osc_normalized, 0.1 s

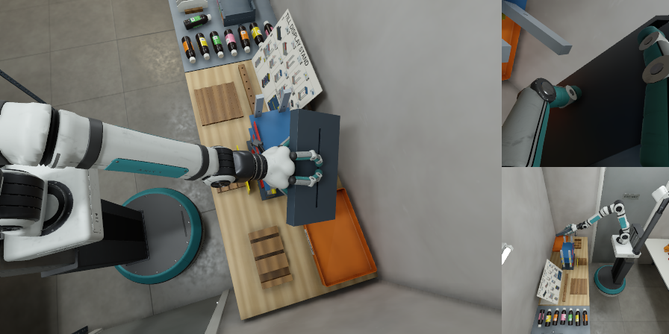R 754 -92 445, 91 -11 -41, 33 -43 84, 25, tips 0 -21 146, 89 -29 145, 11 17 146, -11 17 146, -89 -29 145. Base. Camera 536 -227 1026, 11 29 -95, 96 -27 3

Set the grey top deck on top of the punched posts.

[0.011, 0.110, 0.012, -0.072, -0.071, 0.033, 0.88, 0.000, 0.000, 0.000, 0.000, 0.000, 0.000, 0.000, 0.000, 0.000, 0.000, 0.000, 0.000, 0.000, 0.000, 0.000, 0.000, 0.000, 0.000]
